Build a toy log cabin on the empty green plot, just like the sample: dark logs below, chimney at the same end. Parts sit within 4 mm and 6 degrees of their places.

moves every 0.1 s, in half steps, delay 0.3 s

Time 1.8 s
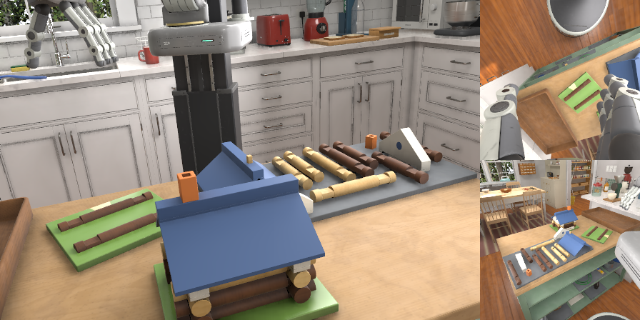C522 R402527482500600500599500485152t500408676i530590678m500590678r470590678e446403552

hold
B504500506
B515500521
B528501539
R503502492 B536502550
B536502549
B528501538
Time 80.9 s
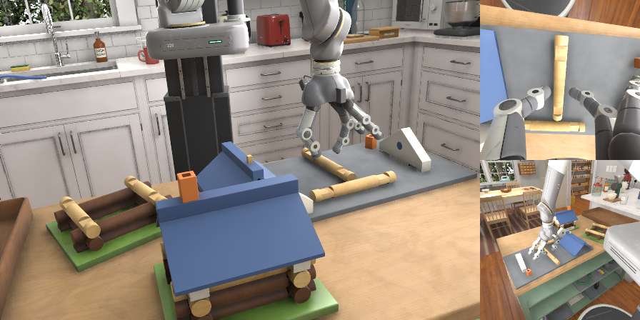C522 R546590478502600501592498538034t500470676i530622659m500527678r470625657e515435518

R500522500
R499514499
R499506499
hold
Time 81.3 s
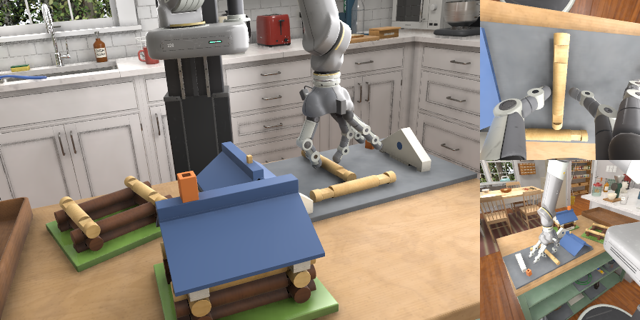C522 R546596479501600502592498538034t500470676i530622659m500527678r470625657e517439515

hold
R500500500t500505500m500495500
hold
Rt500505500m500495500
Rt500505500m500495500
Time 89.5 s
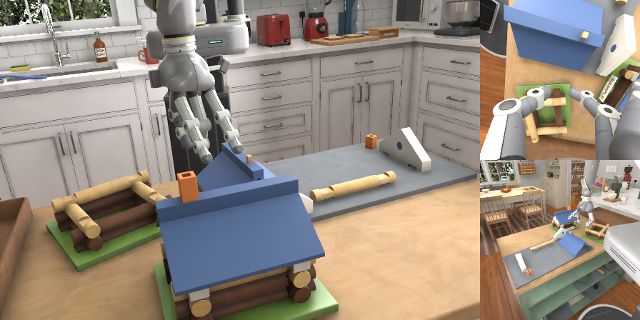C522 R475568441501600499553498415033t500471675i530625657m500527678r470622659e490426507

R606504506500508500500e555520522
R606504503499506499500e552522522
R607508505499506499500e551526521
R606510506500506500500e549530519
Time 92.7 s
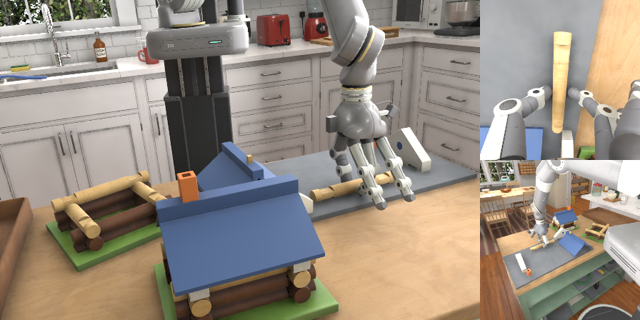C522 R555598445501600498537498407029t500473675i530625657m500525678r470622660e532462516

Rt500503499i500499501m500493498r500503497
Rt500513495i500494505m500478491r500500499
Rt500522490i500493506m500465482r500497503
Rt500525489i500492506m500462480r500494505
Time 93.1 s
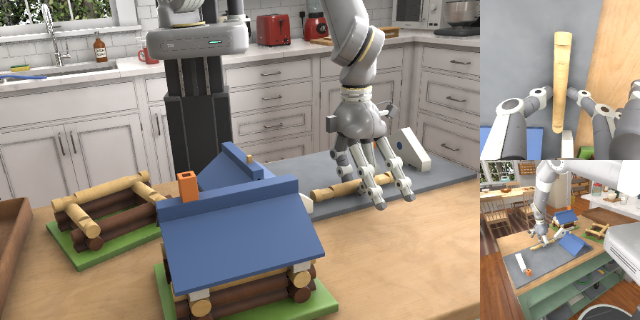C522 R555598445501600498537498407023t500476676i530625657m500522678r470621661e532462516

R500496500t500526489i500492506m500462480r500494504
R500480500t500525489i500492506r500493505
R497460500i500492505
R487434498i500492505r500493504
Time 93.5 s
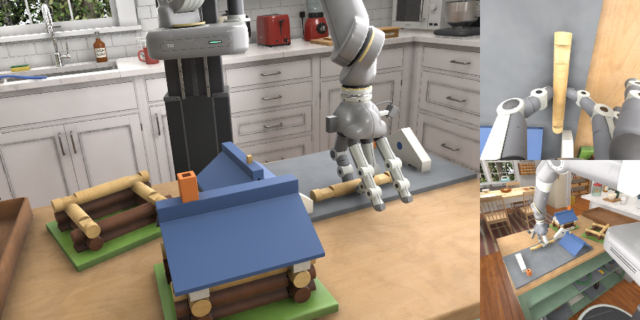C522 R555598445501600498537498407019t500477675i530617663m500519677r470616665e532462516

R473418495500498500500i500492505
R449418488500496500500i500492505r500494503
R425430483501494501500i500492505r500494503
R410446479501494501500i500493503r500493503
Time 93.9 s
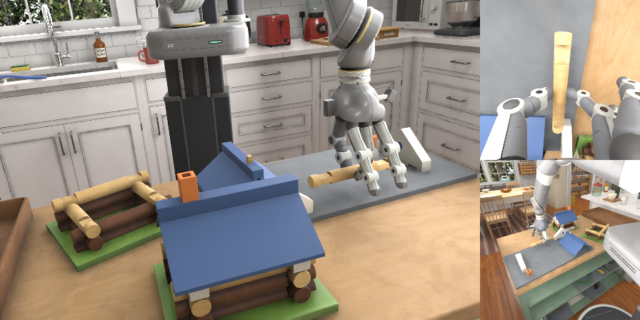C522 R553587445501600498537498407019t500478675i530607670m500520677r470607670e531456518

R403460477501492501500e456460484
R397472477501492501500i500497501r500494503e455468479
R396480476501492501500i500497501e451474475
R394486474500492500500e451478472
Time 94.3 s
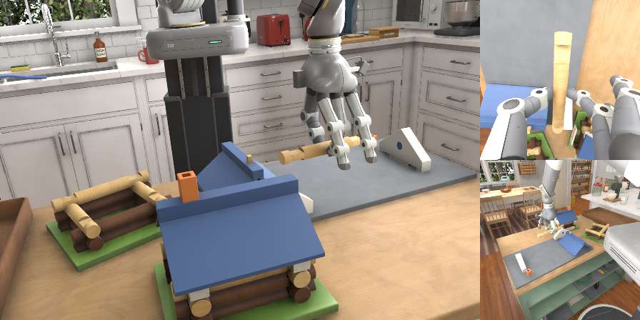C522 R536573441501600498541498409019t500478675i530598675m500520677r470599674e521442517

R394488474500492500500
R394492477501494501500
R394498477501494501500
R394500477500492500500
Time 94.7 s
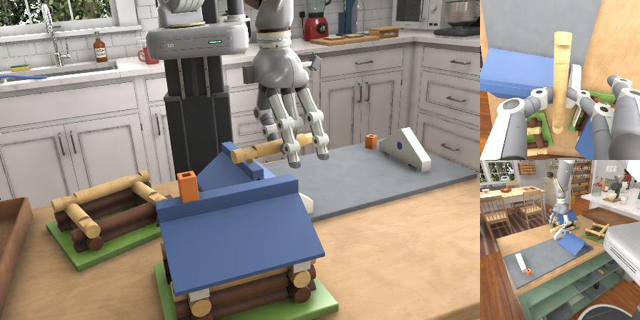C522 R512569435501600498547498412019t500478675i530595676m500520677r470595676e511435512

R393500476500492500500e448498469
R393502476500492500500e451504469
R396504476499492501500
R396506476499492501500
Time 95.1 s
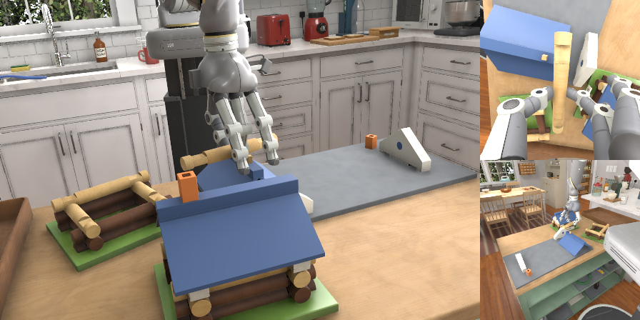C522 R489568430501600499552498415019t500478675i530594676m500520677r470595676e498433505

R393508476500494500500
R393512476500494500500
R397520477500492500500
R408530480499492501500e450530465
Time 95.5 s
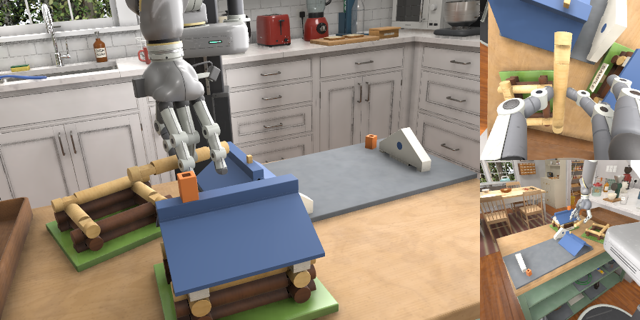C522 R465569425501600499557498418019t500478675i530594676m500520677r470595676e486434498

R422538483499494501500e460536467
R454542489e472532474
R482536495e488526481
R497520500
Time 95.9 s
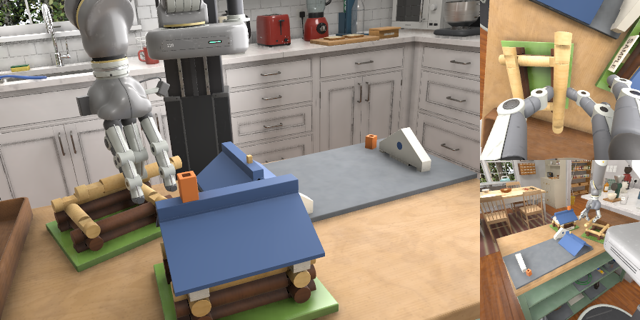C522 R444575420501600499562499422019t500478675i530594676m500520677r470595676e473439490

hold
hold
hold
R500506500
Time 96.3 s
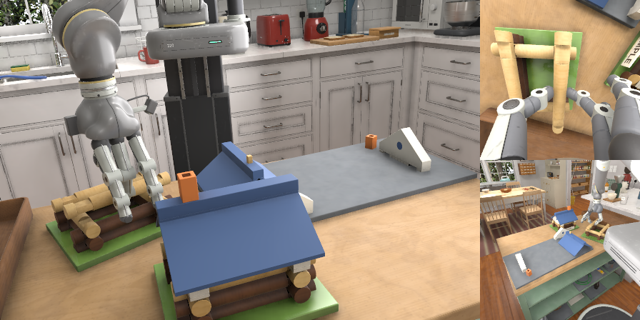C522 R439581419501600499563499422019t500478675i530594676m500520677r470595676e469445485

R499512501
R499516501
R500518500
R500518500500498500500
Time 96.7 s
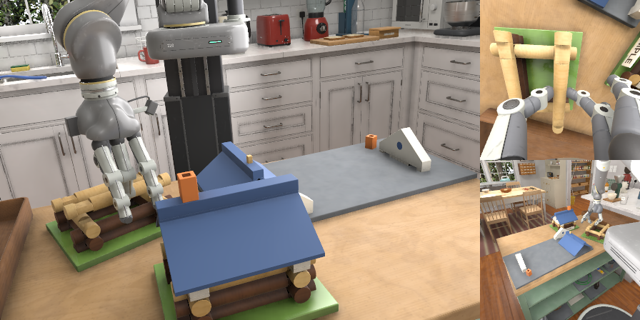C522 R439582419501600499562498422019t500478675i530594676m500520677r470595676e469445485

R500516500
R501512501
R501508501
hold
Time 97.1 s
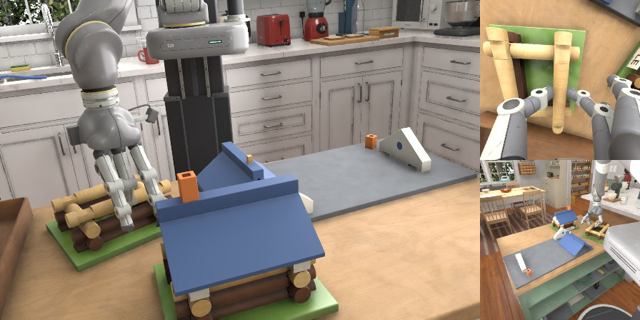C522 R439586419501600499563499422019t500478675i530594676m500520677r470595676e468447484

hold
hold
Rt500513496m500479492
R500500500t500500499m500499500
Rt500498500m500501500
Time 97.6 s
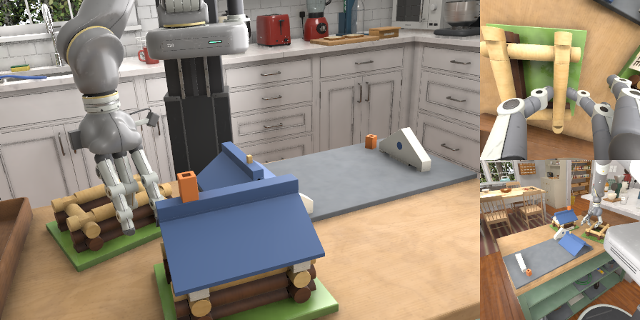C522 R439588419501600499563498422019t500478675i530594676m500520677r470595676e468448483

Rt500497500m500502500
Rt500497500m500503500
Rt500497500
Rm500502500
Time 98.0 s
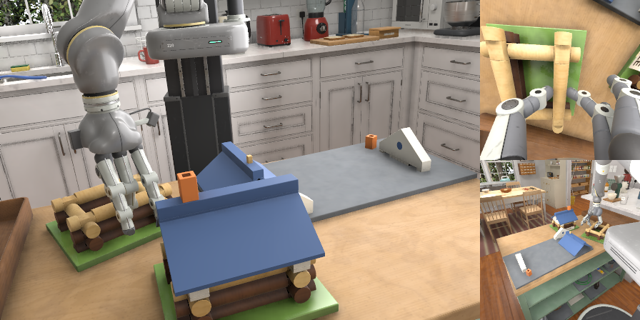C522 R439588419501600499563498422023t500475675i530594676m500522678r470595676e468448483

Ri500513493m500503500r500514493
Rt500498501i500520489m500503500r500517491
Rr500521487
R500490500i500514490m500502500r500517487
R500474500i500512491
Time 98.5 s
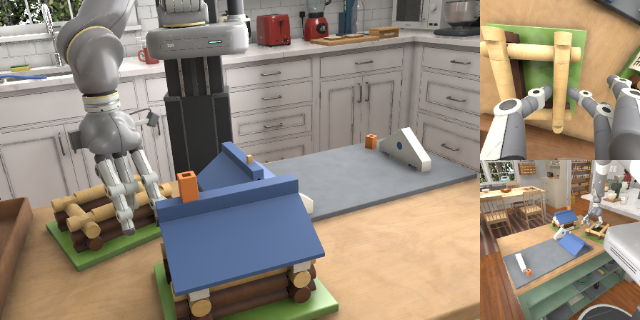C522 R439588419501600499563498422029t500472675i530596675m500525678r470597675e468448483

R507450502501502499500i500510492r500508493
R521428502i500506495r500505496
R544424502500504500500i500503497
R569434503500508500500e552462536
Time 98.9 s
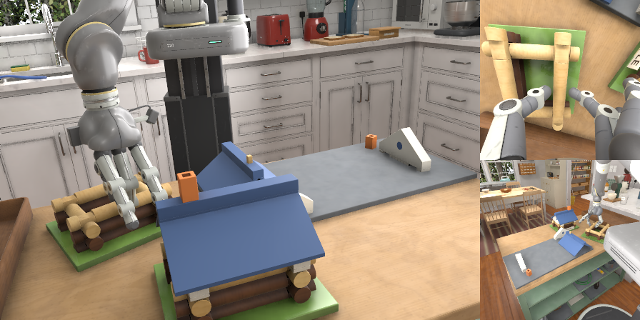C522 R439585419501600498563498422033t500471676i530617662m500527678r470620661e468447484

R590450504500510500500
R600466503500510500500
R605480505500510500500
R605490505500510500500
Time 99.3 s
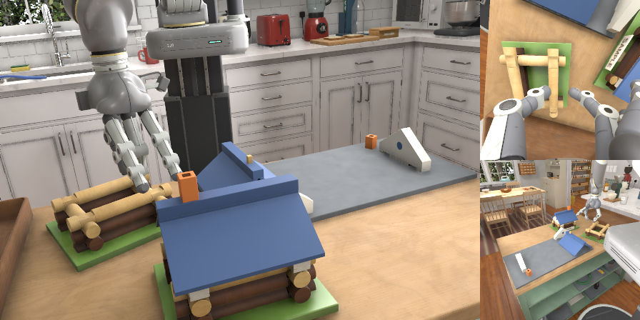C522 R449570420502600498560498420033t500471676i530624657m500528678r470625657e475437491

R607496505499510499500
R609498506499510499500e559506524
R606498506499510499500e559510524
R606500506499510499500e555512522
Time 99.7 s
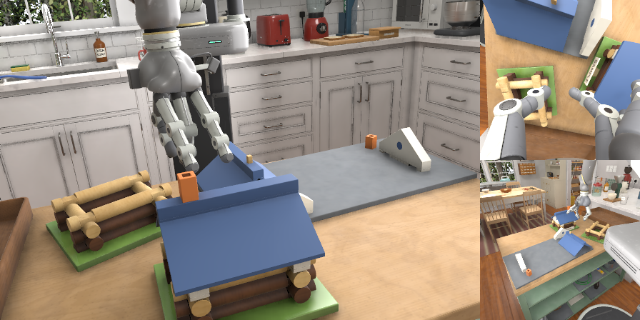C522 R471564421501600498553497415033t500471676i530624657m500528678r470625657e487434498

R606502506499510499500
R606504506499510499500
R590522504499508499500
R564552503499506499500
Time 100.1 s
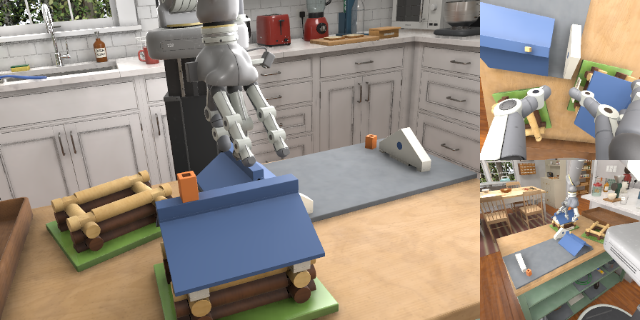C522 R496564422502600496546496411033t500471676i530624657m500528678r470625657e500436503

R534564501
R511554500
R500532500
R499514501
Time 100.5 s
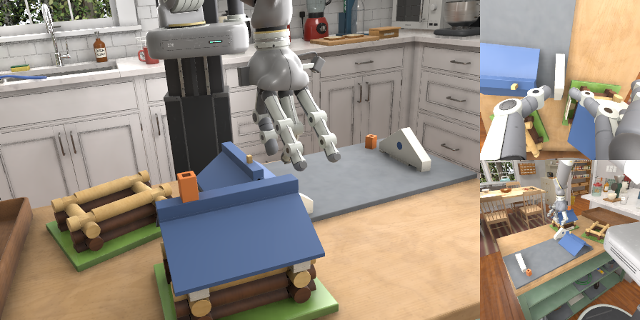C522 R515570423502600495540495409034t500471676i530624657m500528678r470625657e510442505

R500502500
R500498500500500500500
hold
hold
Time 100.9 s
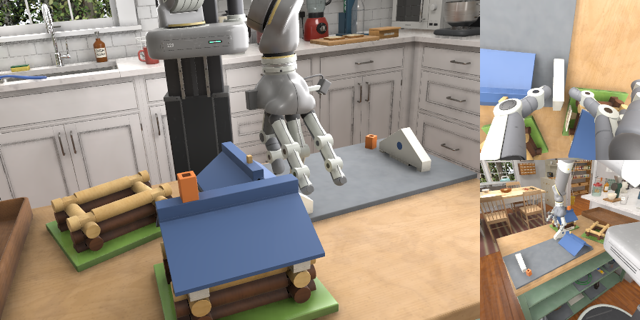C522 R517578423502600495540495408034t500471676i530624657m500528678r470625657e511447503

R500520500
R501538501e509524492
R501544501e510528490
R501540501
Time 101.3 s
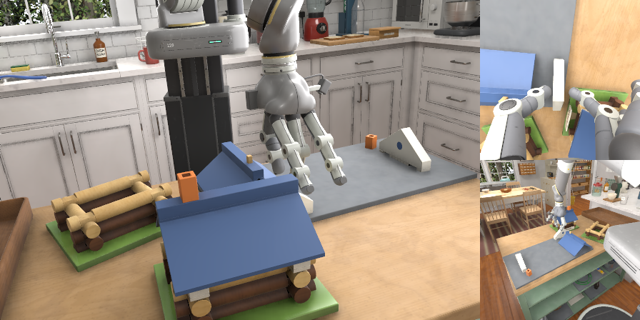C522 R517578423502600495540495408034t500471676i530624657m500528678r470625657e511447503

R499532501
R497520500
R499510499
R500502500
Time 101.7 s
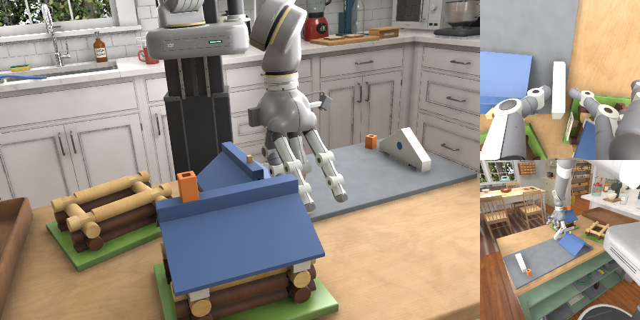C522 R517587423502600496540495408034t500471676i530624657m500528678r470625657e513452500

hold
hold
Rt500504500m500496500
Rt500505500m500495500
